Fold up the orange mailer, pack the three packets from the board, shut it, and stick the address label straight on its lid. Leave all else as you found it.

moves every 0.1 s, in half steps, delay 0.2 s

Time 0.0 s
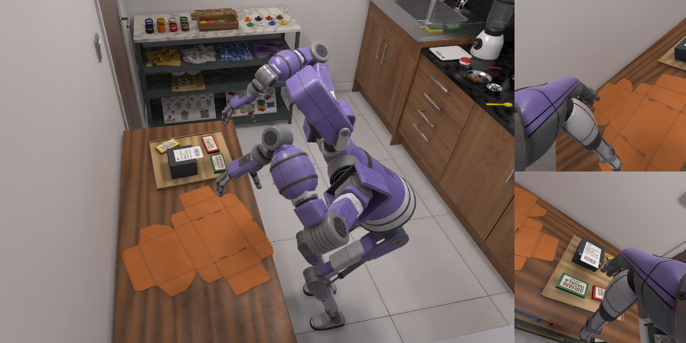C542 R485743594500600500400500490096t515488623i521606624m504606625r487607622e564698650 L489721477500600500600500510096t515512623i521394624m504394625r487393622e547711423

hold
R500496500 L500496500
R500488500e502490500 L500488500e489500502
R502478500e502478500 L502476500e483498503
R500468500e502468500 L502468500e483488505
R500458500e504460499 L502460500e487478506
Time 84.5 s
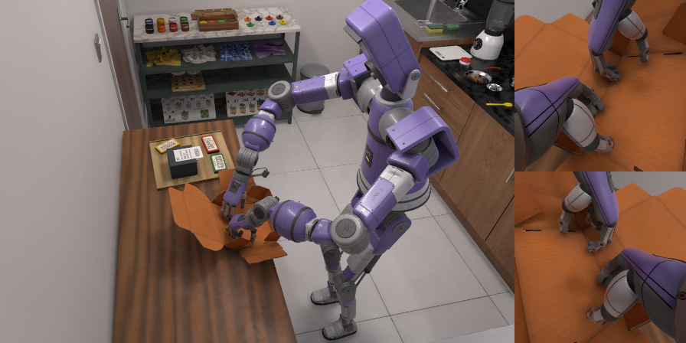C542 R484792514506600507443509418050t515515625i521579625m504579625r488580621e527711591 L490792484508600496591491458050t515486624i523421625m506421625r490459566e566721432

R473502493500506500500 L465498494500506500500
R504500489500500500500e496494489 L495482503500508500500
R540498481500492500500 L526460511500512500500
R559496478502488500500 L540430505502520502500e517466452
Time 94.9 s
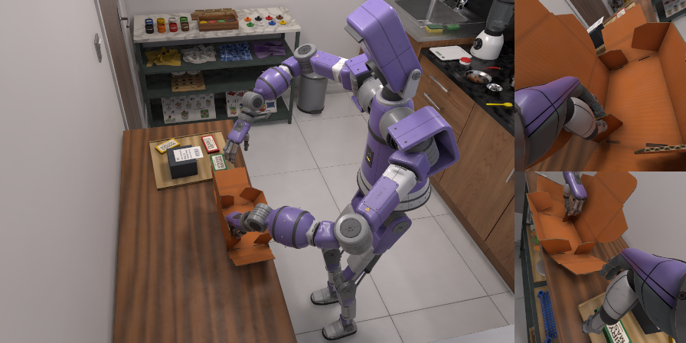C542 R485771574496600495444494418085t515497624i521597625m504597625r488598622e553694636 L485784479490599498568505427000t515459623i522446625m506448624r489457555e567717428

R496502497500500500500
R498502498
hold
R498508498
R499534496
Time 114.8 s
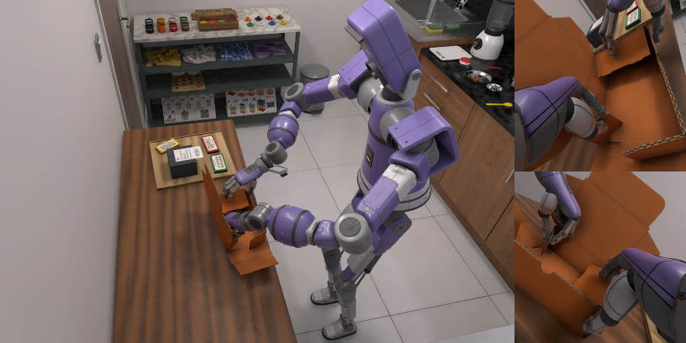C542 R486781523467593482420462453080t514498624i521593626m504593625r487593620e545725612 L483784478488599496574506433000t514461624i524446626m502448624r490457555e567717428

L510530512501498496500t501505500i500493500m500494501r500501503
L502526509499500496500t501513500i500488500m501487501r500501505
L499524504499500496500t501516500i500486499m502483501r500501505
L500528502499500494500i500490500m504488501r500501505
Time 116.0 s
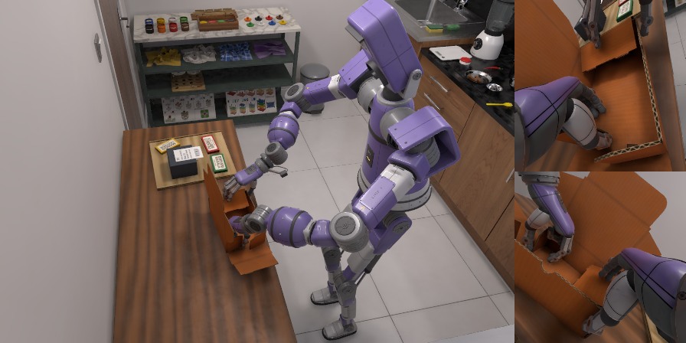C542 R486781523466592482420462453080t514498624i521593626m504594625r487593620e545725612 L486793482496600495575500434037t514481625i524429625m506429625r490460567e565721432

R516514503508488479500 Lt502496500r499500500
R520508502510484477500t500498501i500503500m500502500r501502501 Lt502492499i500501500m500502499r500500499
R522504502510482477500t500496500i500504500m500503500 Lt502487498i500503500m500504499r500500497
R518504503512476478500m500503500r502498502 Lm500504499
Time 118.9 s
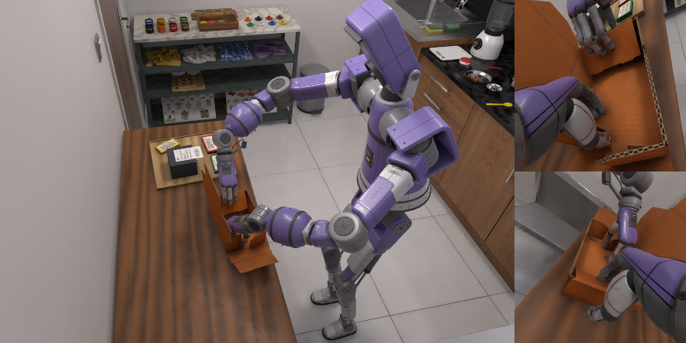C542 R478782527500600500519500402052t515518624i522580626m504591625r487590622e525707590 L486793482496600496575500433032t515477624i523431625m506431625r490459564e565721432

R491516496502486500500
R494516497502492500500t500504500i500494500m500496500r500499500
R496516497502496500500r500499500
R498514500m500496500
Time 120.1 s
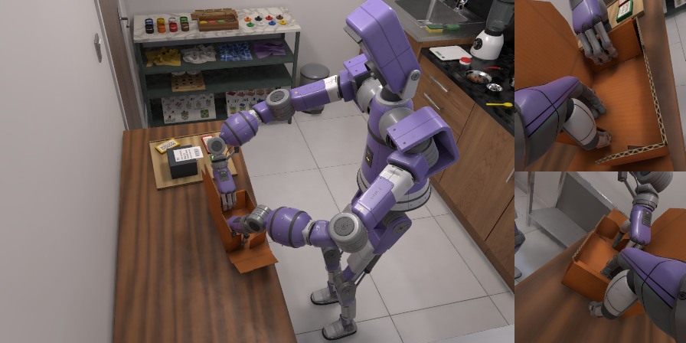C542 R476788526500600500533500406035t516526623i521575625m504577625r487586621e524712577 L486793482496600496575500433032t515478624i523431625m506431625r490459564e565721432

R497506504t500507499i500492499m500497500r500498500
R497506506t499492501i500499500r500488500
Rm500498500
Rm500497500
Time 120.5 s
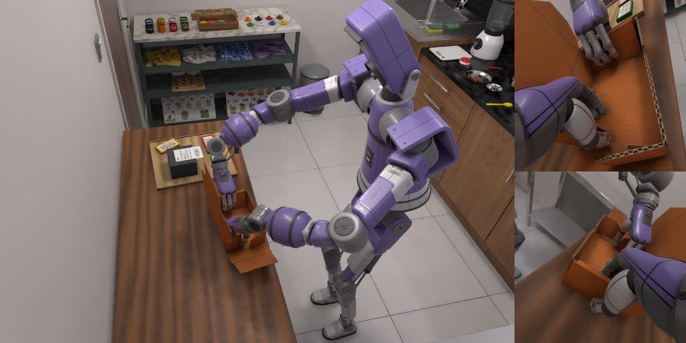C542 R476789526500600500533500406027t516532623i521573625m504574625r487584621e525712577 L486793482496600496574500433032t515477624i523431625m506431625r490459564e565721432

hold
Rt500502500i499500500m500499500r501500500
R496504501t500504500i499500500
R496504499i500499500m499500500
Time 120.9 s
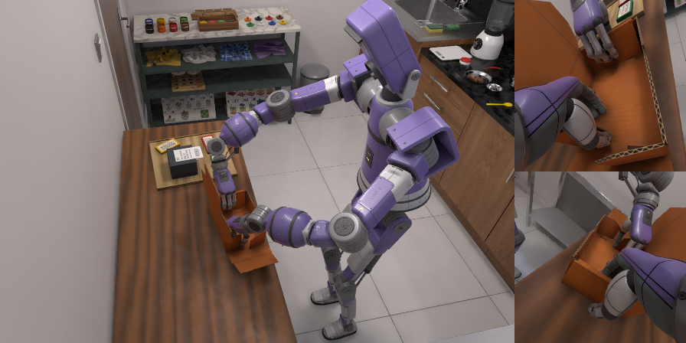C542 R476789526500600500533500406037t515522624i521574625m504574625r487574622e525713577 L486793482496600496574500433032t515477624i523431625m506431625r490459564e565721432

R494502497t500503500i501500500m500499500
R494502497t500503500r499500500
R495500495500500500500t500503500
Rt500503500
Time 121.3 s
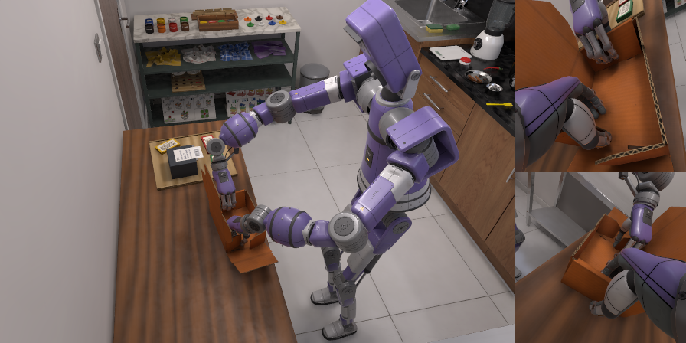C542 R476789526500600500533500406033t515527624i521575625m504575626r488575622e525713576 L486793482496600496575500433032t515478624i523431625m506431625r490459564e565721432

R497500495t500503500
hold
Rt500502500
Rt500502500
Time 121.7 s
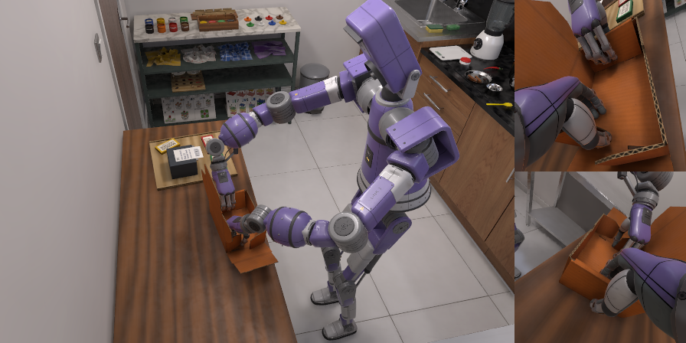C542 R475789525500600500533500406030t515530624i522575625m504575626r487575622e524713574 L486793482496600496575500433032t515478624i523431625m506431625r490459564e565721432

Rt500502500
Rt500502500
Rt500502500
Rt500502500
Rt500502500
Rt500502500
Rt500502500
L503504494t500501501i500497501m500498501
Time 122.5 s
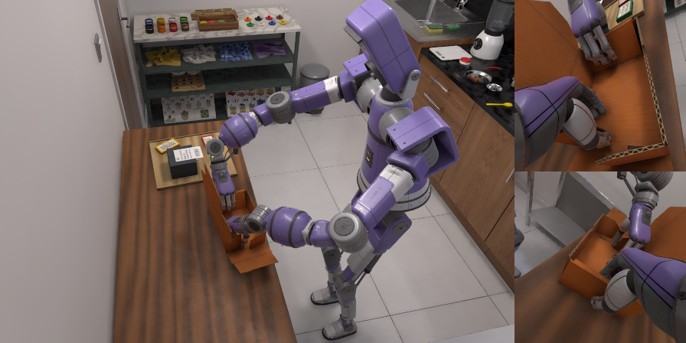C542 R475789525500600500533500406025t515535624i522575625m504575626r487575622e524713574 L486793482496600496575500433032t515478624i523431625m506431625r490459564e565721432

Rt500499500i499499500 L505480493t500506501i500492501m500493501
Rt501511496i499492499m500495499r500498500 L503454492502498502500t500510500i500487500m500487500r500500502
Rt502523490i499485497m500491498r501496499 L501436496t501510500i500488500m500487500r500500502
Rt504532484i499481495m500489497r501495499 L502434498504500503500
Rt504528486m500490497r500495499 L506440499e506470477
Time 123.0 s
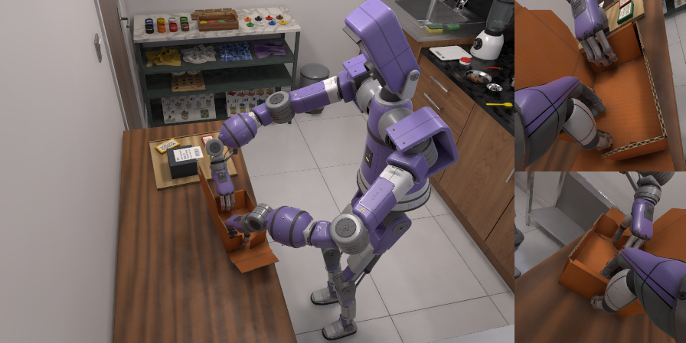C542 R475789525500600500533500406024t515535624i521574625m504575626r487574622e524713574 L487789481496600496575500434045t514483625i523424625m506424626r490460565e566719429

Ri500482495m500490497 L512442502504494501500e508472477
Rr500496499 L524446513504482499500
Rt503523488i500484495m500492497r500496500 L534454523505474497500
Ri499485496m500493498r500496500 L539462530507468497500
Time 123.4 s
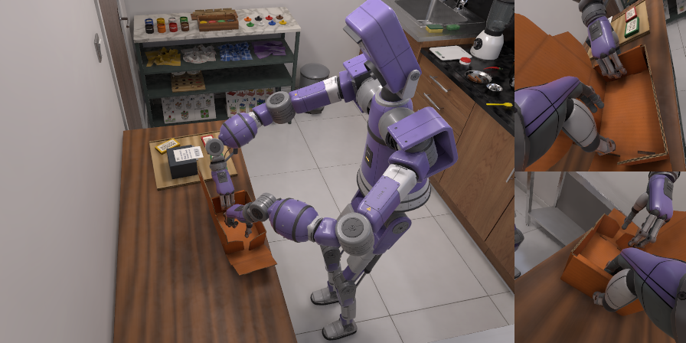C542 R475789525500600500533500406011t516544621i520569624m504570624r487570621e525712574 L488775481494600497576503435060t515490625i523416625m506416626r490459566e568713424

Rt502519491i499485496m500493498 L541474534507466497500
L538482539505466497500
Rt502520490i500485495r501496499 L533492545502466498500
L527500552502466502500
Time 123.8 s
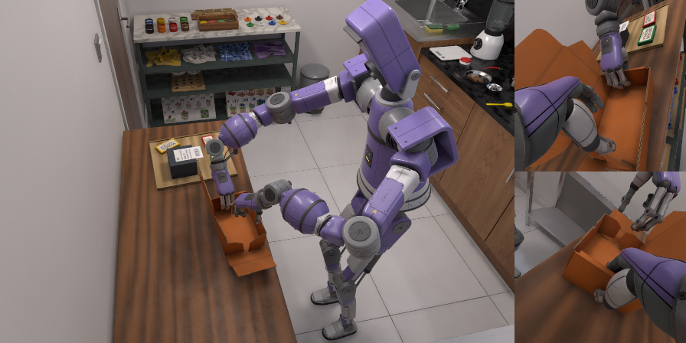C542 R475789525500600500533500406004t516547620i521566624m504567624r487567621e525713573 L496767487495600500588504453060t515490625i523416625m506416626r490459566e571713421

Rt502521489i500484495m501492498 L524506555501466504500
L522508557501466504500
L520508559503466507500
L520510559501466506500e479538561
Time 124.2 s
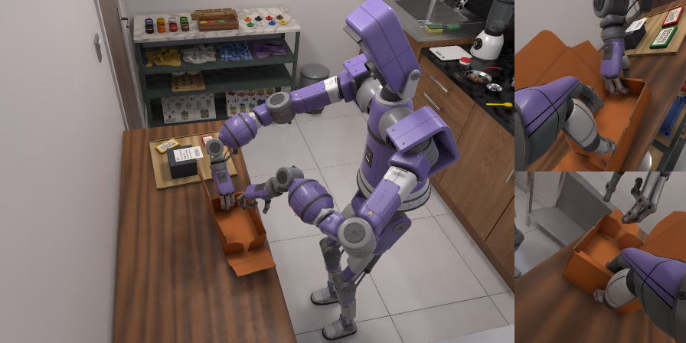C542 R475789525500600500533500406004t516547621i521565624m504566624r488566621e525713573 L502766497494600501597506476060t515490625i523416625m506416626r490459566e570720427

L510512565499466504500e472534574
L496514577499470504500e467532592
L483518590499474504500e464530607
L472520597499478506500e467522616
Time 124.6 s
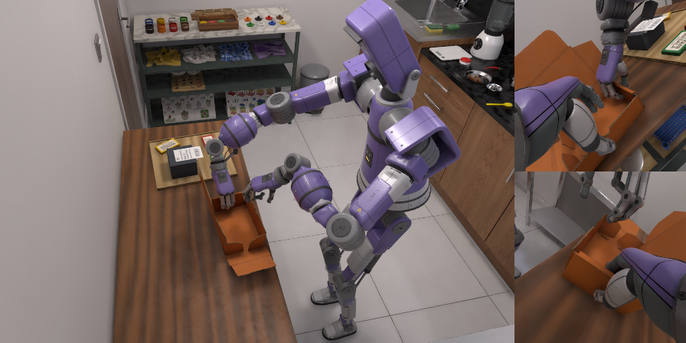C542 R475789525500600500533500406004t516547621i522565624m505566624r488566621e525713573 L505768510490599500599510501060t515490625i523416625m506416626r490459566e565728440

L474516577499484506500e477510591
L487508540
hold
hold
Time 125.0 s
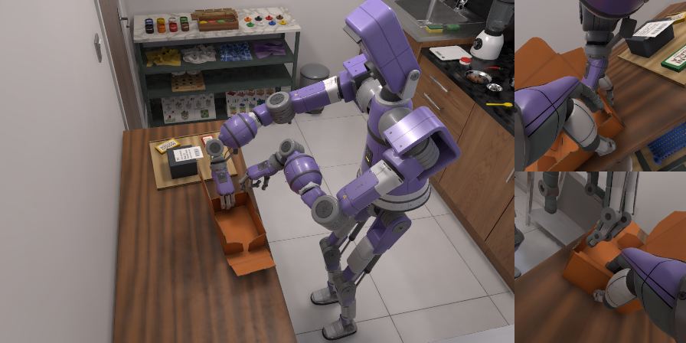C542 R475789525500600500533500406004t517547621i522565624m505566624r488566621e525713574 L500771528487599497598514517060t515490625i523416625m506416626r490459566e558733463

Rt501521489r500496499
hold
L498502500
L494512489500502500500
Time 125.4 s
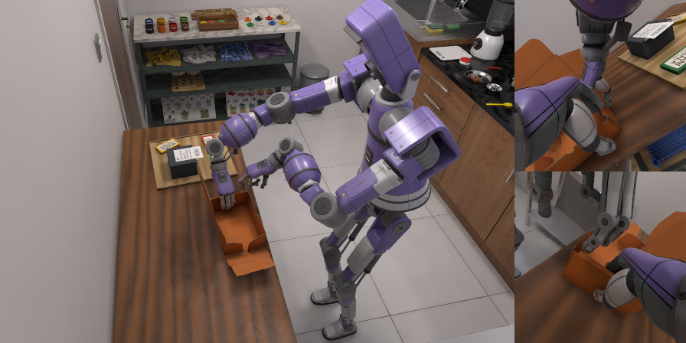C542 R475789525500600500533500406004t517547621i522565624m505565624r488566621e525713573 L499771529486599497597514518060t515490625i523416625m506416626r490459566e558733464

L490522478500506500500
L491526480500506500500
Rt500521490i499484495r500495498 L496520489
L498516498
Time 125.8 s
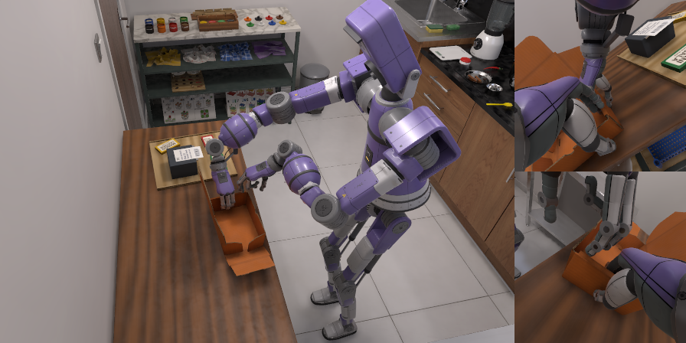C542 R475789525500600500533500406004t516546621i522565624m505565624r488565621e525713573 L498774527486599497598514516060t515490625i523416625m506416626r490459566e559733462

L500514500
L500516500
Rt501523488i499483494m500492497 L500520498500500498500
R500498500
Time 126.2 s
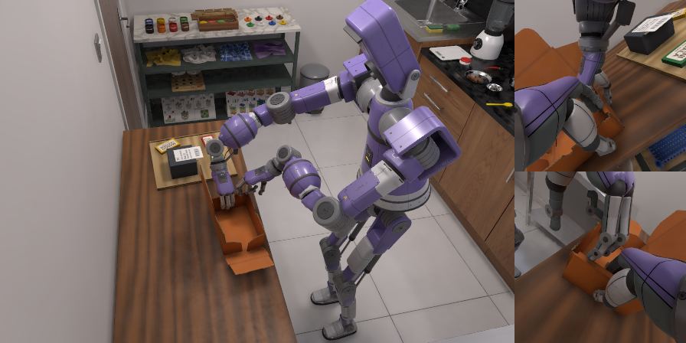C542 R475789525500600500533500406004t516546622i521565625m505565624r488565620e525713573 L497776526485599498598515514060t515490625i523416625m506416626r490459566e560734460

Li501499501
hold
Li502500501
hold
